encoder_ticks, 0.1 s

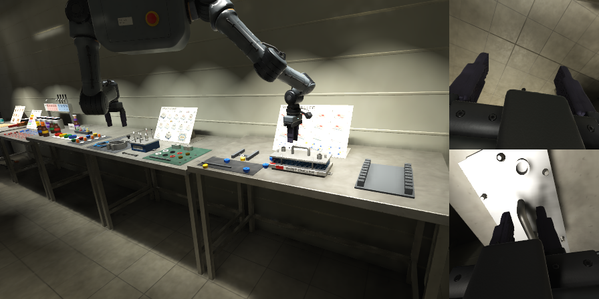R joints -30 35 35 80 -71 -41 -7, 178 -592 153, 2 2 -100, 75 -66 0, 34. L joints -12 2 13 114 19 -104 -48, 341 360 259, 0 0 -100, -29 -96 0, 94. Torso joints 761. Base. Camera -1034 -328 505, 95 6 -30, 4 -100 -8
1706,2447,2450,2956,1244,1584,1963,34,1911,2071,2192,3349,2266,867,1505,94,761,0,0,2048

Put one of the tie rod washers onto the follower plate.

1756,2387,2445,3006,1223,1527,2140,34,1911,2072,2193,3349,2265,867,1504,94,761,0,0,2048
